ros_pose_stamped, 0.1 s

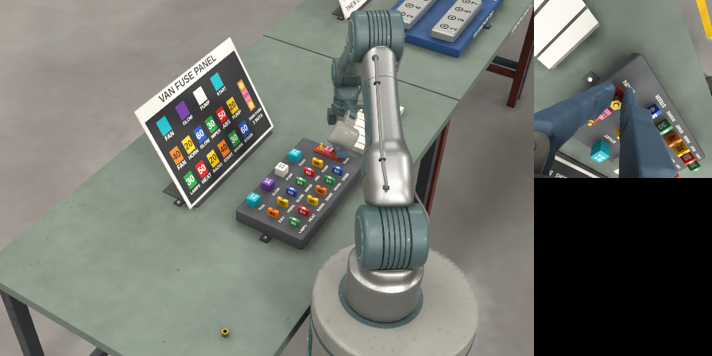R 204 -555 68, -3 10 -99, -32 94 11, 14. Base. Camera 23 973 1346, 18 -72 -67, -97 -25 0
pose: {position: {x: 0.2035, y: -0.5548, z: 0.0684}, orientation: {x: 0.161, y: -0.985, z: -0.052, w: 0.008}}
gripper: {position: 0.0143}
base: {forward: 0.0000, left: 0.0000, turn_left: 0.000}

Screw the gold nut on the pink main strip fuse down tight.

pose: {position: {x: 0.2069, y: -0.5511, z: 0.0681}, orientation: {x: -0.006, y: -0.999, z: -0.053, w: 0.000}}
gripper: {position: 0.0123}
base: {forward: 0.0001, left: 0.0002, turn_left: 0.000}
